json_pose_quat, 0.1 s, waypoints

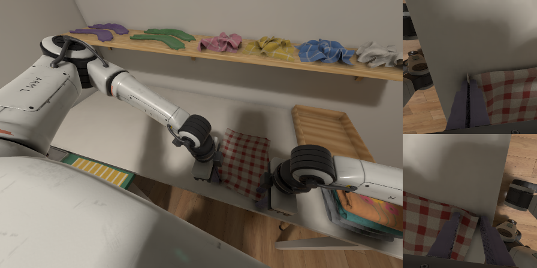R 345 -97 794, 4 3 -100, -99 -12 -5, 38. L 347 64 797, 8 -26 -96, 99 13 4, 3. Base. Head 24 49. Camera 141 32 1280, 60 26 -76, 41 -91 0
{"right": {"position": [0.345, -0.097, 0.794], "rotation": [0.027, -0.749, 0.662, -0.004], "gripper": 0.038}, "left": {"position": [0.347, 0.064, 0.797], "rotation": [0.114, 0.656, 0.743, -0.071], "gripper": 0.003}, "base": [0.000, 0.000, 0.000], "head": [0.418, 0.860]}

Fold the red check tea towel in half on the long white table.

{"right": {"position": [0.349, -0.097, 0.791], "rotation": [0.034, -0.749, 0.662, -0.009], "gripper": 0.024}, "left": {"rotation": [0.109, 0.655, 0.744, -0.069], "gripper": 0.000}, "head": [0.415, 0.860]}
